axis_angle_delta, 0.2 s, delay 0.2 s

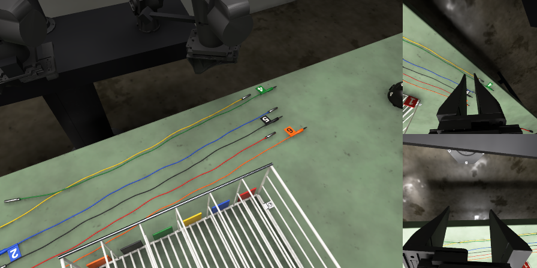R 268 1 108, 4 6 -100, 1 100 6, 75. L 376 335 120, 1 16 -99, -82 57 9, 15. Camera 836 151 607, -50 22 -84, 37 93 2

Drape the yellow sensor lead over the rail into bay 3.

left position: 3.1 3.5 -3.6; rotation: 0.15 -0.12 0.98 30.0; gripper: 1.5
